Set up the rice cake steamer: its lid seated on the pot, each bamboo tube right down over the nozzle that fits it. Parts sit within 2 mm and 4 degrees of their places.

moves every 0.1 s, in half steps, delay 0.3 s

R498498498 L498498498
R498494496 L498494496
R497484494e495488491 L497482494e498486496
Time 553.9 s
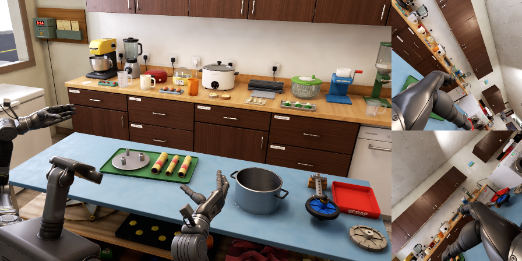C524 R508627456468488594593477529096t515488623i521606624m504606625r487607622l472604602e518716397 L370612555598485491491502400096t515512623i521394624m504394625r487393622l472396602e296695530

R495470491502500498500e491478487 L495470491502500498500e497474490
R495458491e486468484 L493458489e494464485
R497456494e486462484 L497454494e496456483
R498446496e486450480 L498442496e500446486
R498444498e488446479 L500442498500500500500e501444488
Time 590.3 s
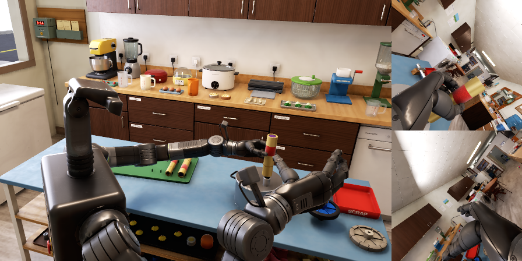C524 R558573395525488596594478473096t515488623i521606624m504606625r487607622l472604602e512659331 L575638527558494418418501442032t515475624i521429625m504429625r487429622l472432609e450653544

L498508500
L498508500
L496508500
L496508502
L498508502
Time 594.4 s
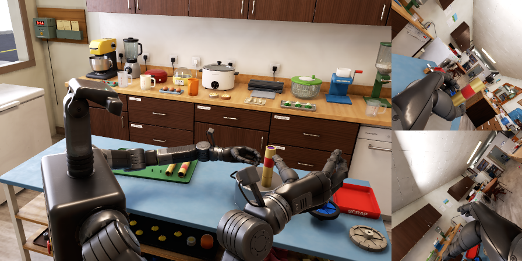C524 R558573395525488596594477473096t515488623i521606624m504606625r487607622l472604602e512659330 L559651536556501417417506444042t515479624i521423625m504422625r488424622l473421610e436661548

L412502551538512502500i500498500
L414502549538512502500e439468522
L414502551540510502500
L416502551540510502500
L418506552538510504500
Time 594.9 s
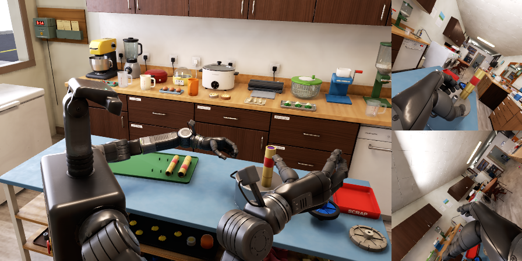C524 R558573395525488596594477473096t515488623i521606624m504606625r487607622l472604602e512659331 L537653549549530418413520455040t515480624i521426625m504425625r488425622l473422610e418655556

L420512554538510504500
L423520560538510504500
L428530567538512502500
L432538571536512502500e478484502
L434542573536510504500
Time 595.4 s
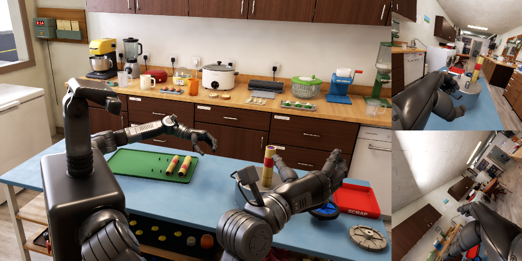C524 R558573395525488596594477473096t515488623i521606624m504606625r487607622l472604602e512659331 L515656563541558430409531472040t515481624i521426625m504425625r488425622l473422610e403647560

L434544575538510504500
L436546574538510504500
L434546573538510504500
L434546573538508504500
L434546573538508502500
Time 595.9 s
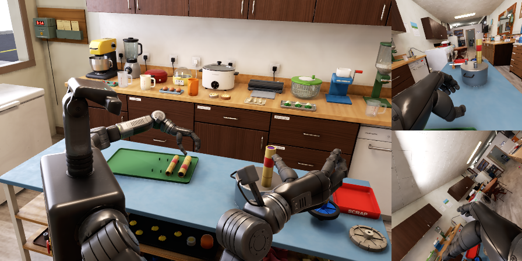C524 R558573395525488596594477473096t515488623i521606624m504606625r487607622l472604602e512659331 L497667582534580450406534492040t515481624i521426625m504425625r488425622l473422610e397644560

L438544570536510502500
L443540562534510504500
L454532549528506503500
L468522535520504502500
L482512520512502501500
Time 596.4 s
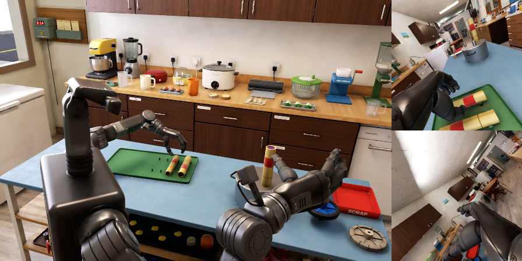C524 R558573395525488596594477473096t515488623i521606624m504606625r487607622l472604602e512659331 L480679602529593476406532510040t515481624i521426625m504425625r488425622l473422610e395644560

L493504507
hold
hold
hold
hold
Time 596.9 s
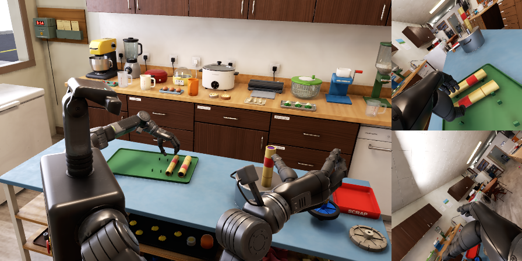C524 R558573395525488596594477473096t515488623i521606624m504606625r487607622l472604602e512659331 L472685611527596490406528519040t515481624i521426625m504425625r488425622l473422610e395644560

hold
L504498498
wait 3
L502508498
L506518497
L509532495500500502500e506506499
L511540493
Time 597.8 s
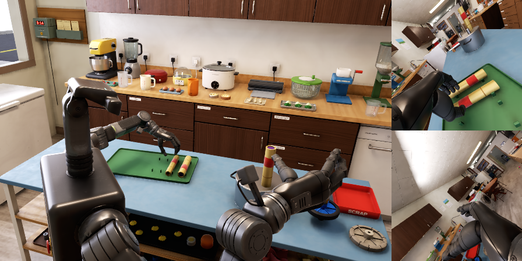C524 R558573395525488596594477473096t515488623i521606624m504606625r487607622l472604602e512659331 L472685611527596490406528519040t515481624i521426625m504425625r488425622l473422610e395644560

L513542493
L513538493t500498500i500502500m500503500r500504500l500501500
L508526497t500496500i500504500m500505500r500505500l500503500
L504518496t500496500m500505500r500506500l500504500
L502510498t500496500i500504500m500505500r500504500
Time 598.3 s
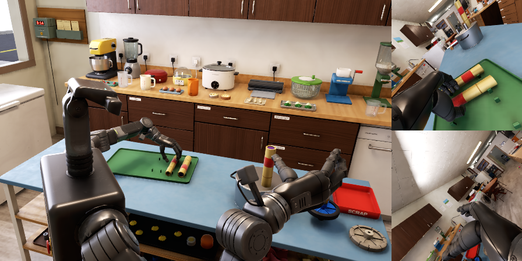C524 R558573395525488596594477473096t515488623i521606624m504606625r487607622l472604602e512659331 L475695610526596489406527519040t515481624i521426625m504426625r488425622l473423610e398647560

L502504498t500497500i500504500m500503500l500504500
L502504498t500498500i500501500m500501500l500504500
Lt501488497i500505499m500503499r500504500l500507500
Lt502476493i500511497m500506498r500505500
Lt503466486i500517494m500510496l500504500
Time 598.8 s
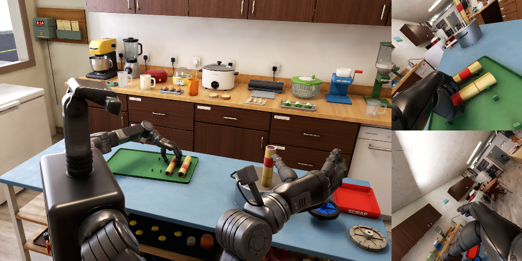C524 R557573395525488596594477473096t515488623i521606624m504606625r487607622l472604602e512659331 L476698609526596490406527518030t515476624i521432625m504432625r488432622l473428609e399649559

Lt503467486i499517494m501511496r500507497
L500496500t503467486i499518494m501511496r500508497l500502500
L500484500
L500466500r501506498
L498440500r501506498
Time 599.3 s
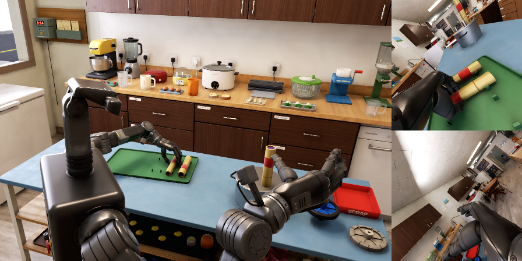C524 R558573395525488596594477473096t515488623i521606624m504606625r487607622l472604602e512659331 L476699609526596490406527519022t516471623i521434624m504434625r487434622l473434610e399649559

L498424500
L498430500
L498450500
L498474500
hold
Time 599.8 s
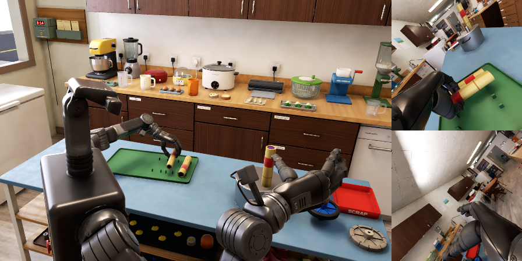C524 R558573395525488596594477473096t515488623i521606624m504606625r487607622l472604602e512659330 L475687610526596490406527519022t517471623i521434625m504434625r488435621l473436610e397645560

hold
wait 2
L507494493502502498500
L517488488507504495500
L533480477513506491500
L546472469520510486500t500467486e484494498
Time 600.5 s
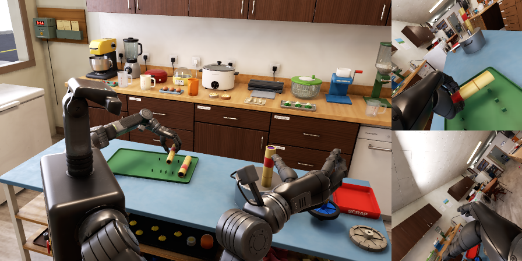C524 R558573395525488596594477473096t515488623i521606624m504606625r487607622l472604602e512659331 L475682610526596490406527518022t517471623i521434625m504434624r488435621l473436610e396643560

L559464458524514482500e486494499
L567462455528514481500
L572460451528516479500
L571458453529516477500
L571460453528516479500
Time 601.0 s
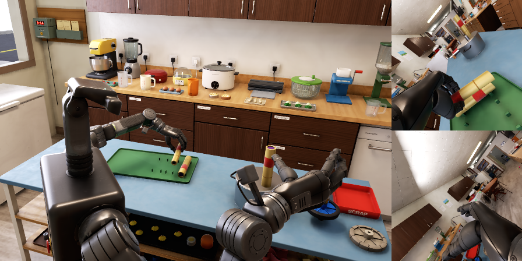C524 R558573395525488596594477473096t515488623i521606624m504606625r487607622l472604602e512659331 L485677604534594500410533529022t517471623i521434625m504434625r488435621l473436610e393642560

L569460453528516479500
L572460451529516477500
L571460453529516477500e530512499
L571460453528516479500e536510500
L571460455530516479500e540512498
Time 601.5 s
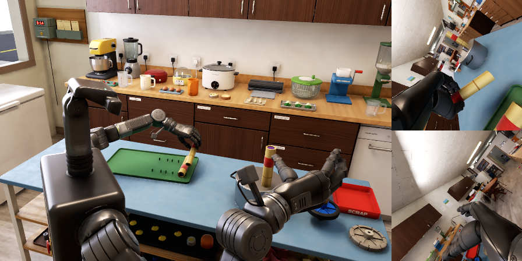C524 R558573395525488596594477473096t515488623i521606624m504606625r487607622l472604602e512659331 L504667593552584517422538550022t517471623i521434625m504434625r488435621l473436610e396645560

L569462453528516479500e545516497
L569462455528516479500e549518493
L571462455528516479500e553514492
L571462455529516477500
L569462455528516479500t499467486
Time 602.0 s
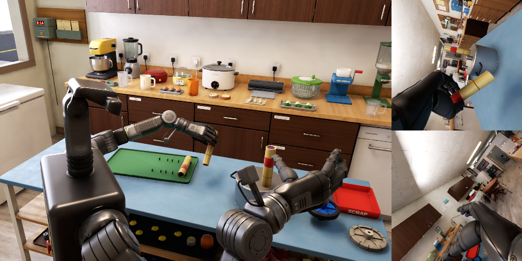C524 R558573395525488596594477473096t515488623i521606624m504606625r487607622l472604602e512659330 L523656581570566528438535570022t517471623i521434625m504434625r488435621l473436610e406648560

L571462455528514479500
L571462457531514477500
L571462457531516477500
L571464457528516479500
L573468456526514479500
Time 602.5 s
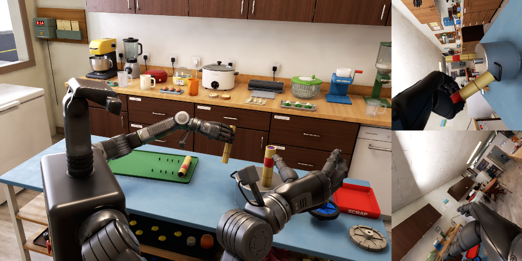C524 R558573395525488596594477473096t515488623i521606624m504606625r487607622l472604602e512659331 L542646570584544531455525586022t516471623i521434625m504434625r488435621l473436610e422652557

L578480452526514481500e576496466
L580490450524514482500e578492462
L577500454522512484500
L567508459517508488500
L547504471511506491500
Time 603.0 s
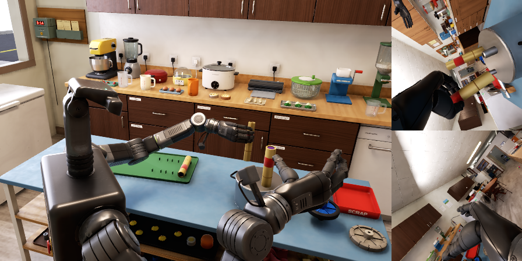C524 R558573395525488596594478473096t515488623i521606624m504606625r487607622l472604602e512659331 L562638558594519527470509595022t516471623i521434625m504434625r488435621l473436610e441653550

L528502483507502495500
L511498493
L500498500502500498500
L496498502
hold
